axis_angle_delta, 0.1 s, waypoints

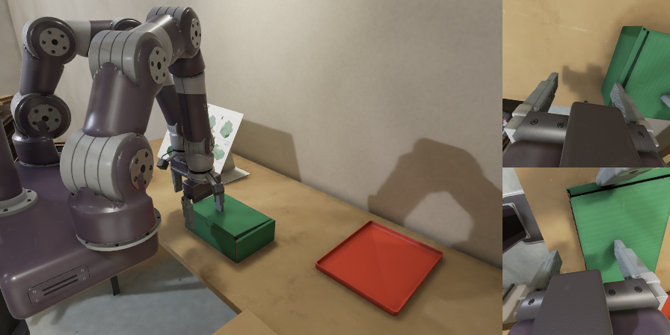R 358 -3 888, 8 5 -100, 100 3 8, 94. L 399 147 880, 1 -3 -100, 4 -100 3, 94. Base. Camera -101 -657 1396, 63 65 -41, 72 -69 2

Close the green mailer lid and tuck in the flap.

right position: -0.6 0.0 -1.4; rotation: -0.41 0.91 -0.05 2.2; gripper: 9.4
left position: -0.1 0.2 -0.7; rotation: 1.00 0.02 -0.07 2.0
base: 0.0 0.0 0.0
